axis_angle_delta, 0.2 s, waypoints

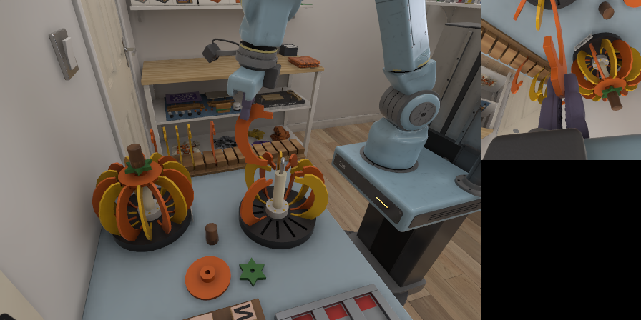R 561 82 1113, 12 -9 -99, 56 83 0, 4. Camera 705 519 1311, -24 -79 -56, -96 28 1

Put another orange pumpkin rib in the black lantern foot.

position: 0.1 -0.1 -4.8; gripper: 0.0
